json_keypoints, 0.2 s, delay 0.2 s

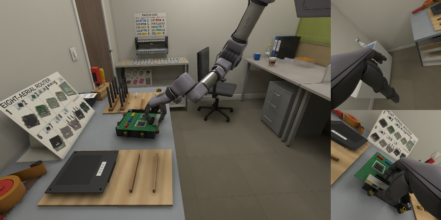R 390 -516 948, 9 -13 -99, 53 -83 16, 35, tips 15 20 124, 23 70 125, 5 70 125, -12 42 56, -28 39 51. L 470 280 1173, 0 0 -100, -97 26 0, 96, tips 15 12 123, 26 -105 124, 5 -106 125, -16 -106 122, -40 -102 103. Base. Camera 869 -5 1366, -65 -60 -47, -66 75 -3
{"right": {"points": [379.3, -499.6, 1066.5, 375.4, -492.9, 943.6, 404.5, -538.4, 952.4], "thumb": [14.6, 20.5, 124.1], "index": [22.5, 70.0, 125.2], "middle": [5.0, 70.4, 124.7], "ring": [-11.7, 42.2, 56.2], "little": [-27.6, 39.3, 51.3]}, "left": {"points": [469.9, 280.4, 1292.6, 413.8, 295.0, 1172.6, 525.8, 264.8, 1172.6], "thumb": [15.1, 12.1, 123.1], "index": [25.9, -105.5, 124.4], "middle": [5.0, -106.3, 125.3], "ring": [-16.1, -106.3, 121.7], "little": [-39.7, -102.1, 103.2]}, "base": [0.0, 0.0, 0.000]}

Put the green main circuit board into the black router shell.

{"right": {"points": [340.2, -548.5, 1066.9, 339.9, -548.5, 945.2, 360.8, -582.1, 951.8], "thumb": [18.9, 56.1, 112.0], "index": [21.1, 52.2, 120.0], "middle": [5.0, 54.5, 118.8], "ring": [-11.5, 41.8, 56.4], "little": [-27.2, 39.0, 52.0]}, "left": {"points": [470.2, 280.0, 1292.7, 414.2, 294.9, 1172.7, 526.2, 264.6, 1172.7], "thumb": [15.0, 11.9, 123.1], "index": [25.9, -105.4, 124.4], "middle": [5.0, -106.2, 125.3], "little": [-39.7, -102.0, 103.2]}, "base": [0.0, -0.2, 0.000]}
